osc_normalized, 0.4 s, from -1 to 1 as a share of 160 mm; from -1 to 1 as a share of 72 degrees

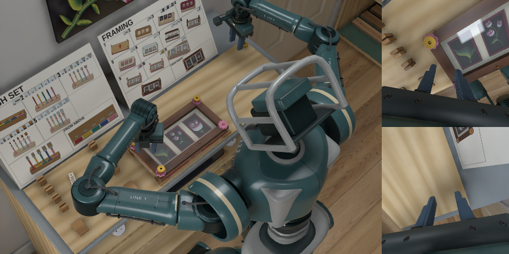R 538 -376 100, -1 1 -100, 98 -18 -1, 39. L 404 158 102, 1 0 -100, -69 -72 -1, 37. Base. Camera -326 693 1588, 39 -39 -83, -67 -74 3

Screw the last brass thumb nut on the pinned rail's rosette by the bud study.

[0.102, -0.350, -0.013, 0.005, -0.003, 0.549, 0.30, -0.090, -0.001, -0.007, -0.007, 0.001, 0.574, 0.32, 0.000, 0.000, 0.000]
